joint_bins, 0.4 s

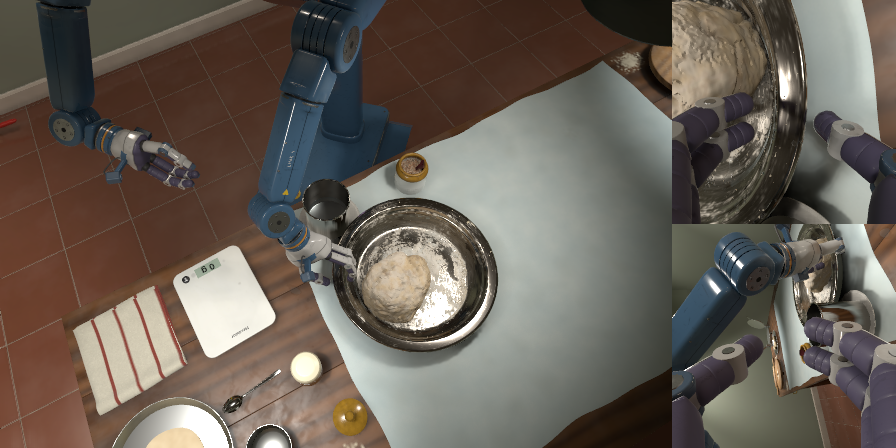R joints 117 10 79 74 -78 34, 616 -69 257, 5 97 -25, 5 -25 -97, 28, tips 0 -23 145, 12 22 146, -12 22 146. L joints 99 -10 50 -36 -56 146, 679 246 67, 6 51 -86, 40 -80 -44, 42, tips 0 30 146, 12 -29 147, -12 -29 146. Torso joints 742. Camera 984 389 997, -41 -17 -90, -29 95 -5

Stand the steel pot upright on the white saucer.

128 128 128 128 128 128 58 128 128 128 128 128 128 128 128 128 114 133 112 126 128 124 55 128 123 128 128 133 128 128 133 128 128
